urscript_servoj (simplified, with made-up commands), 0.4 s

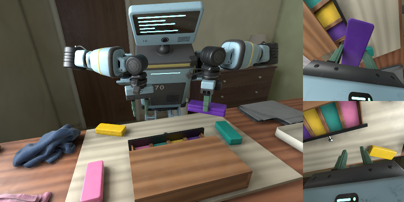R joints 145 35 -102 111 -71 86 61, 458 -137 971, -1 -1 -100, 21 -98 1, 40. L joints 140 39 -93 112 -73 93 -45, 454 152 988, 0 0 -100, -88 48 0, 58. Torso joints 353. Base. Camera 1052 -84 1277, -92 -1 -39, 1 100 -5
right: servoj([2.5277, 0.6106, -1.7855, 1.9299, -1.2378, 1.4990, 1.0611])
right: rq_move(162)
left: servoj([2.4352, 0.6758, -1.6204, 1.9502, -1.2740, 1.6224, -0.7914])
left: rq_move(122)
set_torso([0.353])
set_base([0.000, 0.000, 0.0000])

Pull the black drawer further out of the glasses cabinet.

right: servoj([2.4557, 0.3671, -1.8030, 1.8324, -1.2793, 1.4000, 1.1949])
left: servoj([2.4469, 0.6756, -1.5330, 1.9006, -1.2362, 1.7183, -1.4032])
left: rq_move(133)
set_torso([0.352])
set_base([0.000, 0.000, -0.0001])
